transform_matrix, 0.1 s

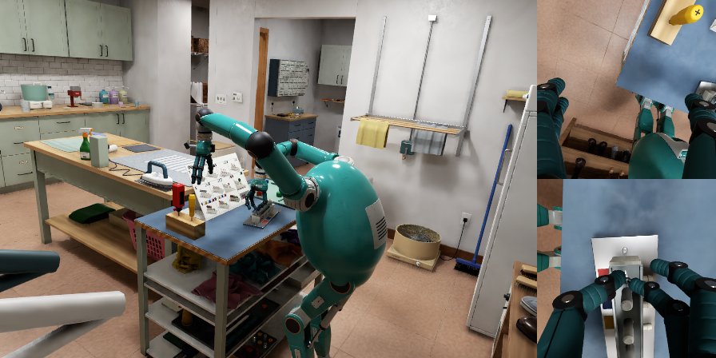R 384 54 914, -3 12 -99, 97 25 0, 13, tips 0 -9 145, 12 34 147, -12 9 148. L 398 425 1156, 0 0 -100, 35 -94 1, 126, tips 0 75 145, 12 -74 147, -12 -74 147. Base. Camera -585 1471 1597, 52 -80 -29, -83 -56 7
right matrix: -0.245 0.969 -0.027 0.384 0.961 0.246 0.123 0.054 0.126 0.004 -0.992 0.914; gripper: 0.013; thumb: 0.000 -0.009 0.145; index: 0.012 0.034 0.147; middle: -0.012 0.009 0.148
left matrix: 0.938 0.347 0.003 0.398 0.347 -0.938 -0.005 0.425 0.001 0.005 -1.000 1.156; gripper: 0.126; thumb: 0.000 0.075 0.145; index: 0.012 -0.074 0.147; middle: -0.012 -0.074 0.147
base: 0.000 0.000 0.000

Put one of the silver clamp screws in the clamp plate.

right matrix: -0.245 0.969 -0.028 0.384 0.961 0.247 0.122 0.054 0.125 0.003 -0.992 0.913; gripper: 0.000; thumb: 0.000 -0.008 0.145; middle: -0.012 0.007 0.146
